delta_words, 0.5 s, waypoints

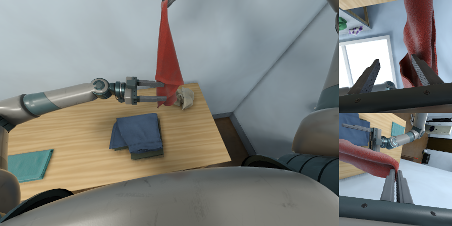R -8 98 445, -81 57 -12, -57 -82 -8, 6. L -32 399 376, 97 21 14, -15 0 99, 80. Base. Head -9 57. Camera 1524, 0 84 54, 100 0 0

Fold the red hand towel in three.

R left 1 open 2 L left 4 up 2 away 22 tipaway 0 B500501500 E501499
